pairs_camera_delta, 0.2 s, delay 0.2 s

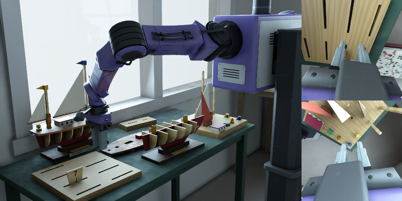R 356 -143 1867, 2 97 24, -9 -24 97, 24. L -186 162 1277, 2 97 25, 71 16 -69, 30. Base. Camera 598, -2 -97 -24

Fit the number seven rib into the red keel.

R: position x=+0 y=+0 z=+0 | L: position x=-66 y=+41 z=-42 rotation rx=-0.3 ry=-0.6 rz=+0.3 | base forward=+0 left=+0 turn_left=+0.0
